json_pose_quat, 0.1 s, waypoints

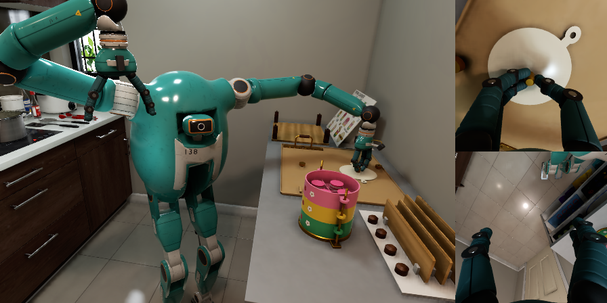R 288 -301 357, 0 0 -100, 0 100 0, 126, tips 0 -75 146, 12 74 147, -12 74 147. L 395 636 33, 1 -1 -100, -4 -100 1, 7, tips 0 13 145, 12 -9 146, -12 -13 147. Base. Camera 989 -461 519, -77 53 -36, 56 83 3
{"right": {"position": [0.288, -0.301, 0.357], "rotation": [0.001, 0.000, -1.000, 0.002], "gripper": 0.126, "thumb": [0.000, -0.075, 0.146], "index": [0.012, 0.074, 0.147], "middle": [-0.012, 0.074, 0.147]}, "left": {"position": [0.395, 0.636, 0.033], "rotation": [0.003, 1.000, -0.018, 0.003], "gripper": 0.007, "thumb": [0.000, 0.013, 0.145], "index": [0.012, -0.009, 0.146], "middle": [-0.012, -0.013, 0.147]}, "base": [0.000, 0.000, 0.000]}

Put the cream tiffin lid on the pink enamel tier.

{"right": {"rotation": [-0.001, 0.000, -1.000, -0.001]}, "left": {"position": [0.396, 0.634, 0.046], "rotation": [0.005, 1.000, -0.018, -0.001], "gripper": 0.000, "thumb": [0.000, -0.003, 0.138], "index": [0.012, 0.000, 0.141], "middle": [-0.012, 0.001, 0.141]}}
